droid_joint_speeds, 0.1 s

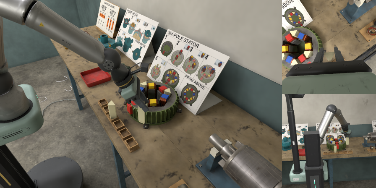R joints 62 27 27 106 -20 20 7, 507 -383 171, 43 -27 -86, -52 -85 0, 35. Torso joints 489. Camera 222 -854 656, 39 68 -62, 86 -52 -3

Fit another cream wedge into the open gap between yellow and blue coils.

[-1.15, 0.05, -0.75, -0.38, -1.05, 0.53, 2.53, 1.00, -0.009]
